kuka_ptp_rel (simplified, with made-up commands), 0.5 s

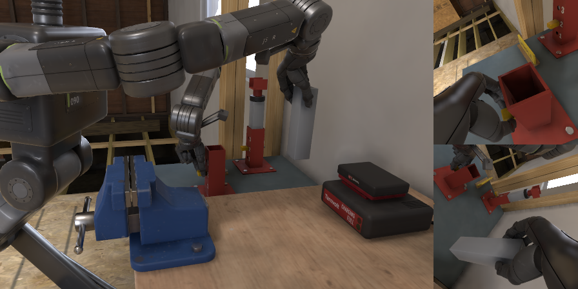R joints 100 13 -79 54 118 -72 -91, 610 29 341, 44 21 -87, -51 86 -4, 36, tips 15 31 124, 21 82 125, 4 81 125, -12 79 122, -27 78 109. L joints 100 20 -124 117 -92 96 38, 345 179 88, 25 9 -96, 43 -90 3, 21, tips 13 -27 124, 23 -62 125, 7 -64 125, -10 -43 56, -22 -42 51. Torso joints 258. Base. Camera 534 -783 501, -14 94 -32, 99 15 2

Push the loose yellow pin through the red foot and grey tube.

R: PTP_REL {A1 -0.01, A2 0.25, A3 -0.06, A4 0.87, A5 -0.13, A6 0.33, A7 0.54}
R: GRIP(20.8)
L: PTP_REL {A1 4.35, A2 5.68, A3 3.55, A4 6.67, A5 7.30, A6 1.99, A7 -0.14}
L: GRIP(47.0)
L: SET_thumb({thumb_x 0.7, thumb_y 11.6, thumb_z 0.2})
L: SET_index({index_x -0.2, index_y -14.8, index_z 0.0})
L: SET_middle({middle_x 0.0, middle_y -13.1, middle_z 0.0})
L: SET_ring({ring_x 0.2, ring_y 2.5, ring_z 6.3})
L: SET_little({little_x 0.4, little_y 2.6, little_z 6.4})
